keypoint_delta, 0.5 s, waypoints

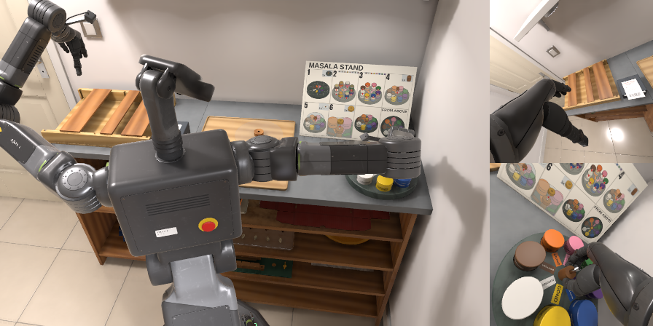R 449 991 1102, 0 100 1, 25 -1 97, 20, tips 15 28 124, 24 64 125, 6 62 125, -10 43 56, -22 41 51. L -538 587 1168, 0 100 1, 18 1 -98, 96, tips 15 12 123, 21 -106 124, 4 -106 125, -13 -107 122, -28 -104 102. Base. Camera 1053, -3 66 75, 100 5 0

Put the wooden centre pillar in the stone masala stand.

R499496501500499490504500505t500495500i500505500m500503500r500500501l500501501 L500500500500500500500500500 B500500500
